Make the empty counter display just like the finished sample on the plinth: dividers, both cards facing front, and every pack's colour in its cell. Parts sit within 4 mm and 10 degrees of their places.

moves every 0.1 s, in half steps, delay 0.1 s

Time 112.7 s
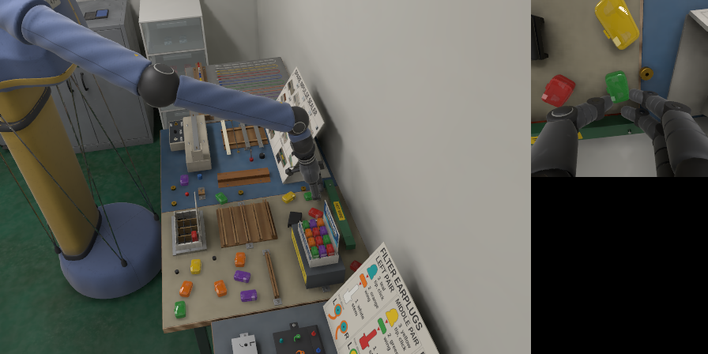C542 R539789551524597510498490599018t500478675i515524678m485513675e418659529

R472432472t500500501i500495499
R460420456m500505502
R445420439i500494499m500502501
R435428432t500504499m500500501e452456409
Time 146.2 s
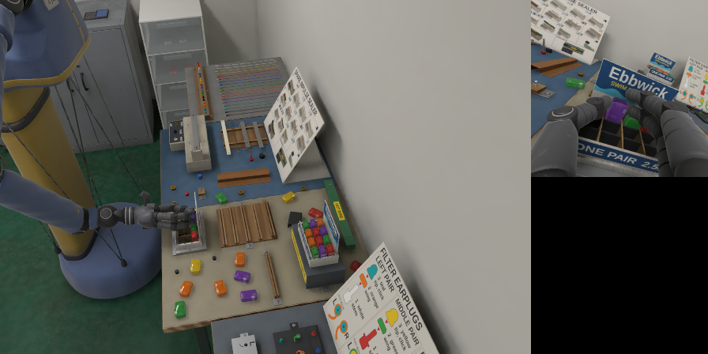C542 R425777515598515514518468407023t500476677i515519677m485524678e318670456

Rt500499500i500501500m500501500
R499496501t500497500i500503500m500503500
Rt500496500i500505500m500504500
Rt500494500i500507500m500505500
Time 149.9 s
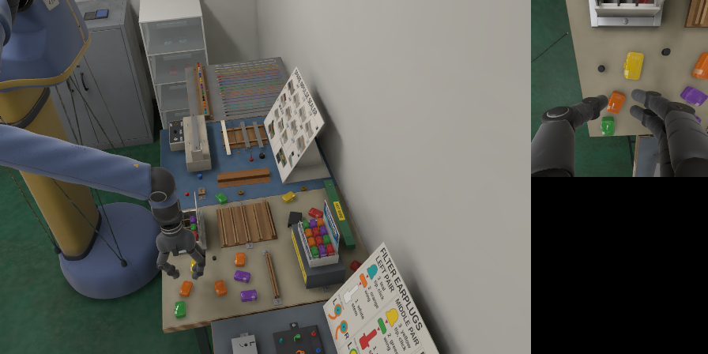C542 R430779458506599492599495511036t500470677i515529678m485529678e332637449

hold
R500498503
R499508501
R499520499500502500500
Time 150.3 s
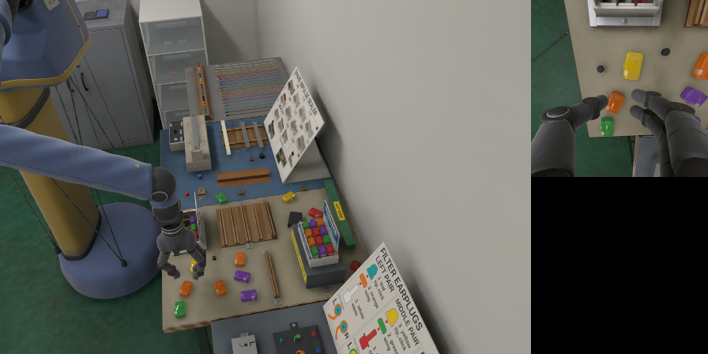C542 R430780458506599492599495511036t500470677i515529678m485529678e333638449

R499530499
R500534500500502497500
R497526500
R496514501
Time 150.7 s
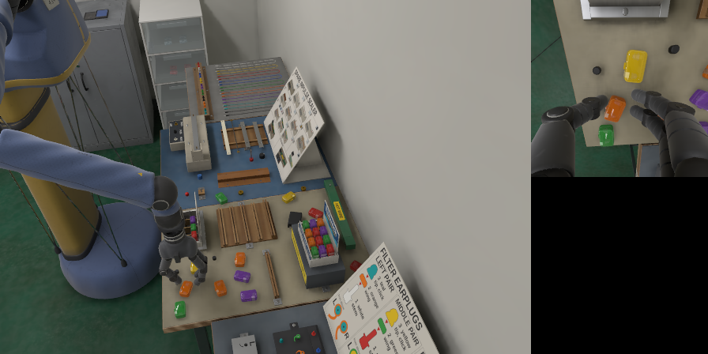C542 R431786457506599492599495510036t500470677i515529678m485529678e335641450

R497506503500500500500
hold
hold
Rt500504500i500495500m500495500
Rt500505500
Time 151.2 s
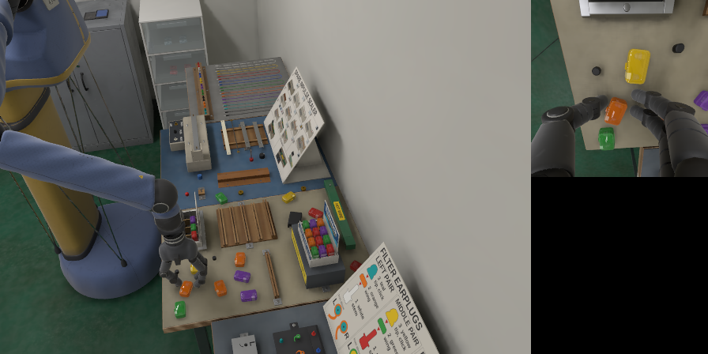C542 R430789457506599492599495509036t500470677i515529678m485529678e335642451

Rt500505500i500494500m500495500
R500498503t500501500i500499500m500499500
Rt500506499i500495499m500495499
Rt500511496i500492497m500491497
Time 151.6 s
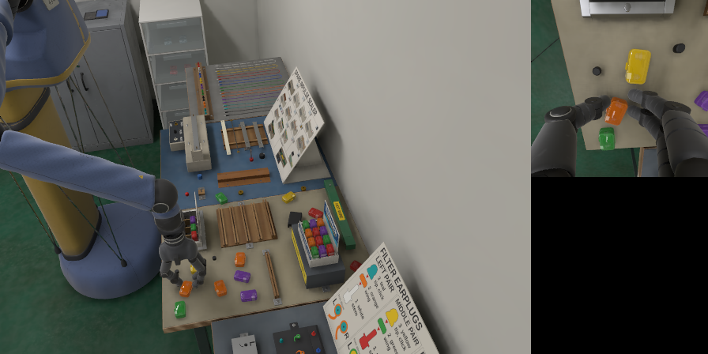C542 R430789457506599492599495509027t500474677i515523678m485524678e335642451

Rt500514496i500490497m500489497
R497494503t500510497i500494498m500490497
R497490503500502497500t500508498m500491498
R497480508503504492500t500505499i500501501m500492498
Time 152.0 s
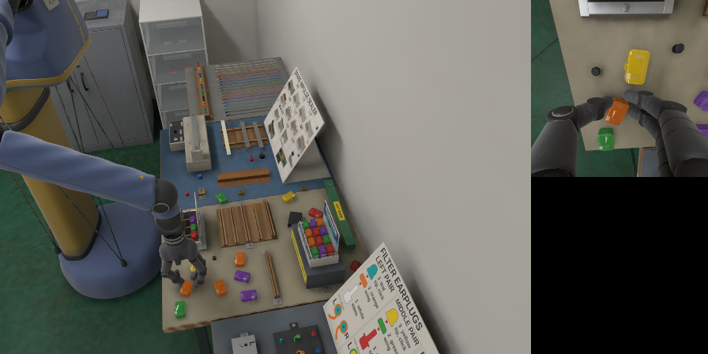C542 R430789457506599492599494509018t500478676i515514676m485524678e335642451

R494468514506506486500t500503499i500503501m500493498
R488458522512512475500t500501499i500504501m500494498
R487454536519518464500t500500499i500504501m500495498
R482454549523520457500i500503501m500496499
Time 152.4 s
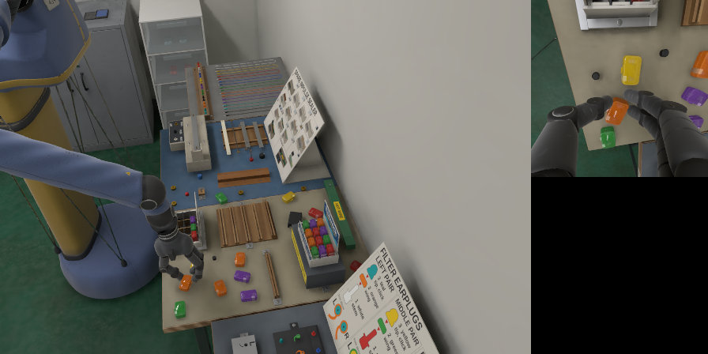C542 R430783460517599496599483503020t500477676i515517676m485524679e325637447

R479456560525520453500t500503500i500501501m500495499
R477460570528522453500t500506499i500498500m500493499
R477466575530522453500t500507498i500497499m500492498
R479472578529520455500t500505498i500498499m500494498
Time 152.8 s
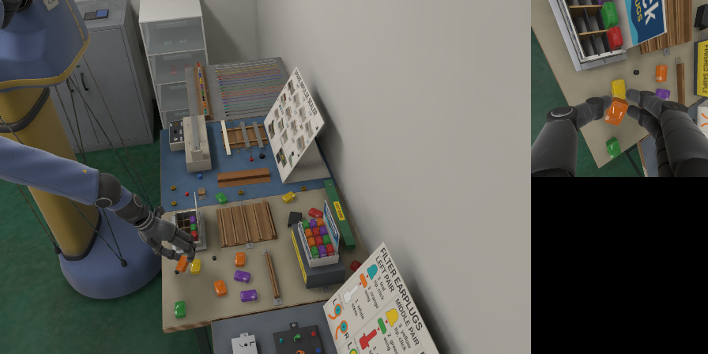C542 R427774473547588507587455482022t500476677i515519677m485523678e307625443

R478476580529520455500t500503499
R478480583530522456500t500502500i500502501m500495499
R479484584532522458500
R481488585533522456500
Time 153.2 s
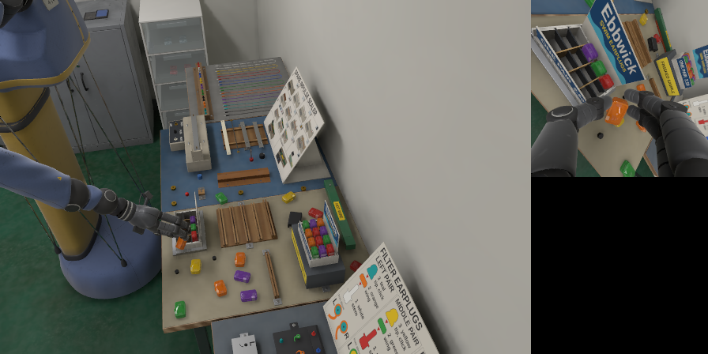C542 R423768490573567513565437457021t500477677i515517677m485523678e302624443

R482490590535524455500t500502499e542600516
R483496591536524456500i500501500m500496498
R490500590537522458500t500501500m500497499
R491508585537518461500i500501500
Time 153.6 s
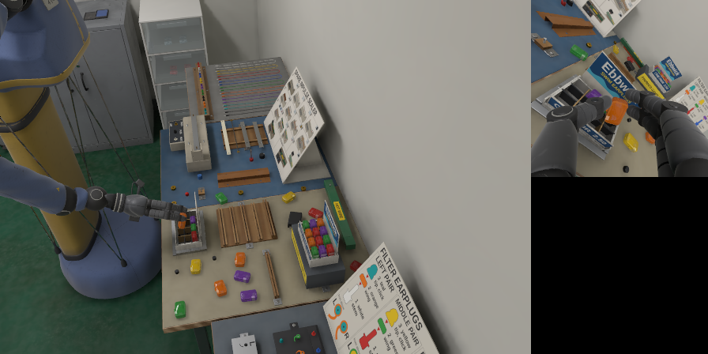C542 R420766509591539513536437432022t500476677i515519677m485523679e309643446

R494510573531516466500
R497512557522512474500t500502499
R501508537515506484500
R502504523508504490500
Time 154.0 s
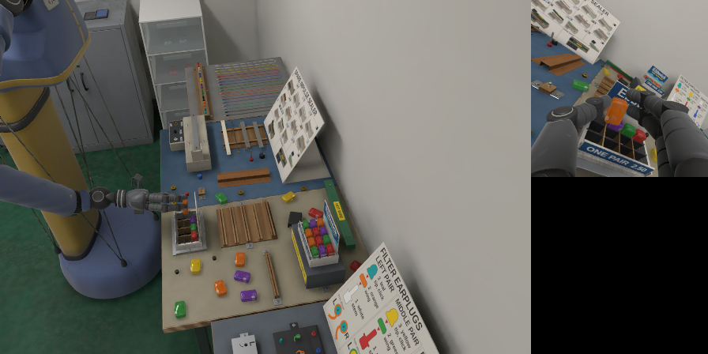C542 R419767523599515508514449415023t500475677i515520678m485523679e315669455

hold
Rt500503499
Rm500496499
hold
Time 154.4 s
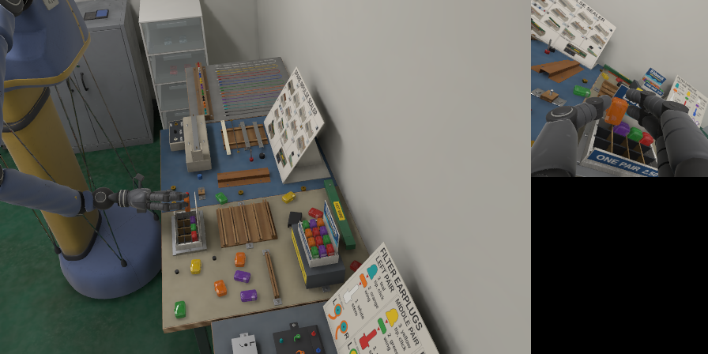C542 R420768526599510507511452413023t500476677i515520678m485523679e316674457

R500500503t500503499i500499500
R503508503499498499500e490510504
R506514503e486516505
R510516502e490516507
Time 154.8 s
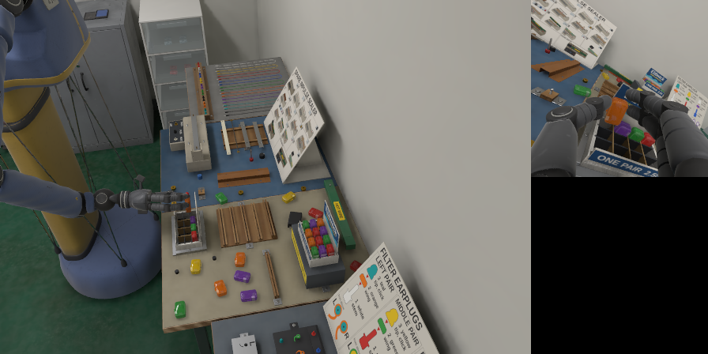C542 R421770526599510507511451414023t500476677i515519677m485523679e315675458

R511514501e495514507
R508510500
R506510503i500501500
R507506507
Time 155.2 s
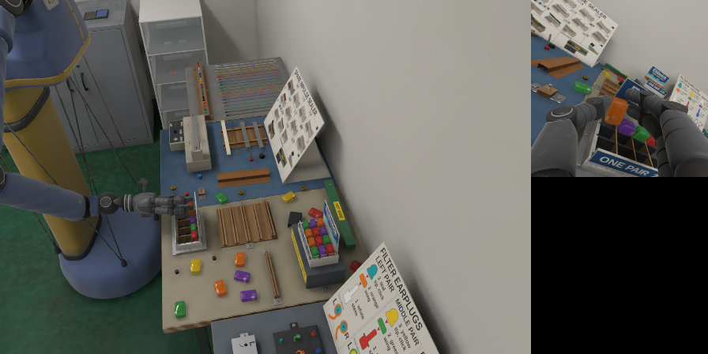C542 R423773526599510507511451414022t500476677i515519677m485523679e314679459

R505504509
R500502508
R497502506503500500500i500499500
R496502498511500501500
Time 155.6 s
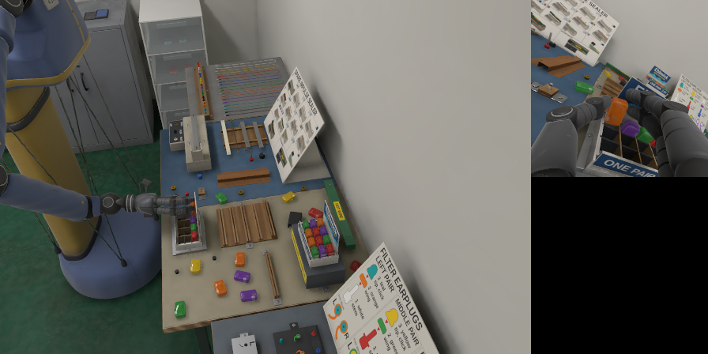C542 R424775527599510507511451413023t500476677i515520678m485523679e315681460

R498504491520500501500
R496506487525500501500
R496504490521500500500
R496500496511500501500
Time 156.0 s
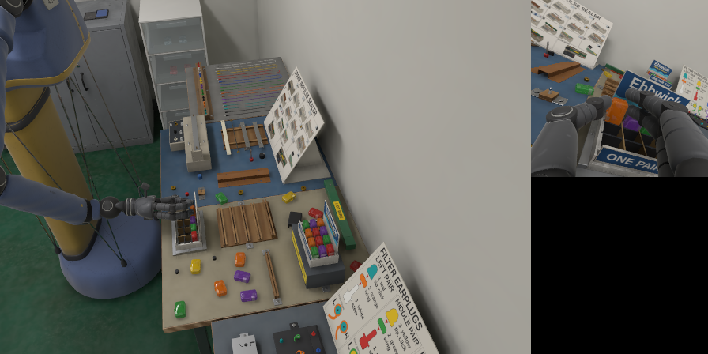C542 R424777525599509509512465407022t500476677i515519677m485523679e314681460

R499498501503500500500i500501500
R499496501t500502500
hold
Rt500501500m500498499
